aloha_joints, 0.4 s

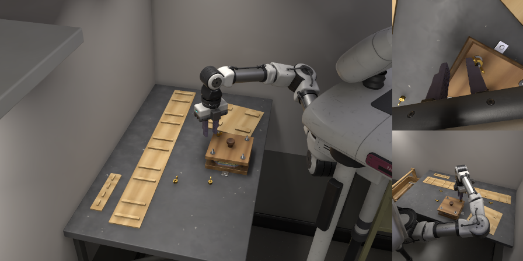R joints 43 103 -73 114 109 -100 89, 644 117 83, 0 0 -100, -25 -97 0, 28. Torso joints 517. Base. Camera -222 960 987, 60 -53 -60, -66 -75 1
[0.753, 1.790, -1.282, 1.991, 1.897, -1.741, 1.549, 0.25, 0.517, 0.000, 0.000, 0.000]

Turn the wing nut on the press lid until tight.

[0.833, 1.804, -1.289, 2.025, 1.904, -1.712, 1.346, 0.25, 0.519, 0.000, 0.000, 0.000]
